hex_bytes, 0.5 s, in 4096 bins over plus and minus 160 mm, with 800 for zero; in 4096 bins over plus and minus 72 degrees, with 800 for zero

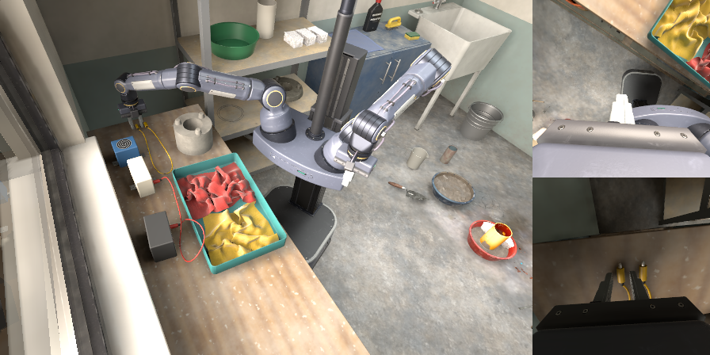R -517 1023 1190, 0 100 0, 88 0 48, 30. L 315 755 674, 0 100 0, -82 0 57, 0. Base. Camera 1042, 6 75 66, 100 -8 0

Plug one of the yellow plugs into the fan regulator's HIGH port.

800800800800800800FFC800800800800800800FFF800800800
